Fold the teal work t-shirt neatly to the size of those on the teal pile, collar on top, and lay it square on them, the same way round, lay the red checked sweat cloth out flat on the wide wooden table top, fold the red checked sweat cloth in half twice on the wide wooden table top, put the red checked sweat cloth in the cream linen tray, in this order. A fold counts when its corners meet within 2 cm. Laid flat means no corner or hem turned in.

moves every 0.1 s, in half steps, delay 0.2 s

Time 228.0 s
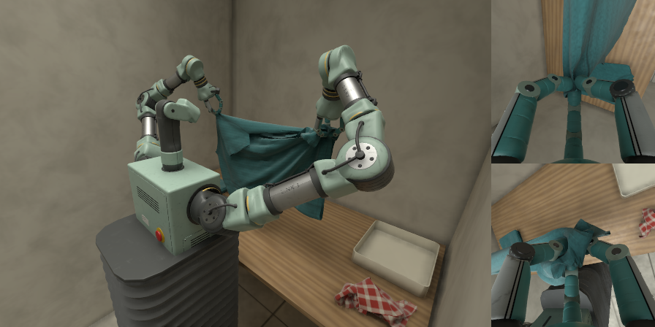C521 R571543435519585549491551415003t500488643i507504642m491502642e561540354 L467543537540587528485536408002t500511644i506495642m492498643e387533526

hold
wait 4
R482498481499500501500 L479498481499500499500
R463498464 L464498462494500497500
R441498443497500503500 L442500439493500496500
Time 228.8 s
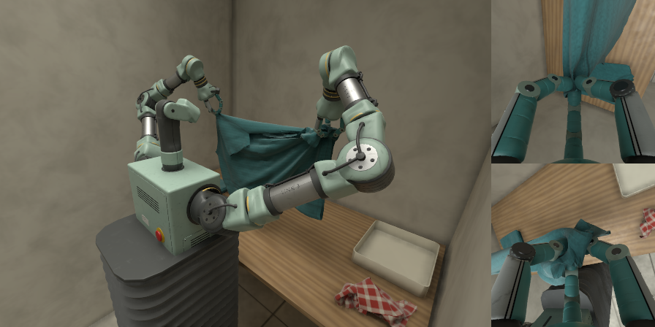C521 R571543435519585549491552415003t500488643i507504642m491503642e561540354 L467543537540587528485536408002t500511644i506495642m492498643e387533526

R425498430 L430500426490502495500
R419500423497498503500 L423500419489502494500
R417500421497498503500 L423500419489502494500
R419502423 L423502419489500494500
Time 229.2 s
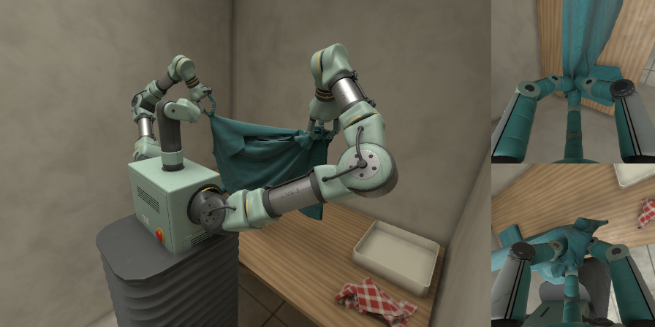C521 R561543426518586548490551414003t500488643i507504642m491503642e559541349 L458543528542587524486533407002t500511644i507495642m492498643e381535525

R421502426496500504500 L426502422487500495500
R430502432 L433502429489500497500
R439502442 L444502440492502497500e479520501
R461512462499498501500 L464512462
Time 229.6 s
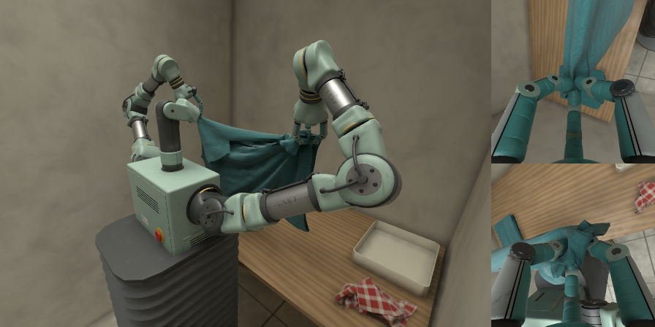C521 R547544414516587547490549413003t500488643i507504642m491503642e557543341 L445544515545587519487527405002t500511644i507495642m492498643e371539523

R482524484 L483526483
R500546500 L500548500
R508564509499500499500 L510566507
R515582516 L517586515501500501500
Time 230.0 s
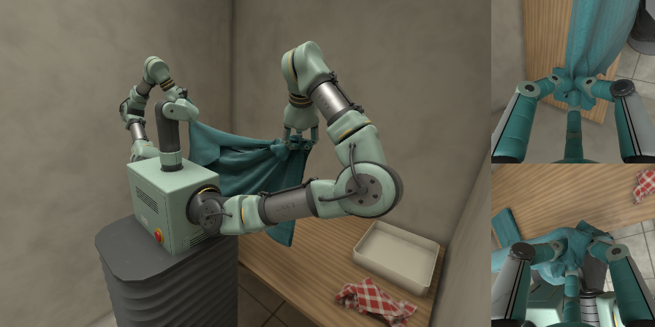C521 R541547408515587547490548413003t500488643i507504642m491503642e555544337 L439547508546587516486525404002t500511644i507495642m492498643e368543524

R521594522499500496500 L522598523
R529598530 L530602532504500502500
R537596539499500496500 L539600541504500502500
R545590548e517542500 L548594551
